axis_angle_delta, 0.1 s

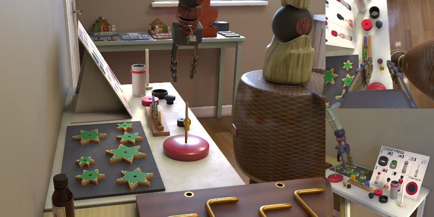R 390 -15 196, 2 -32 -95, -100 -8 0, 47. Camera 563 1211 512, -8 -94 -34, -100 8 0

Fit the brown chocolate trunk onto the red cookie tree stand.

position: 0.0 0.0 -1.6
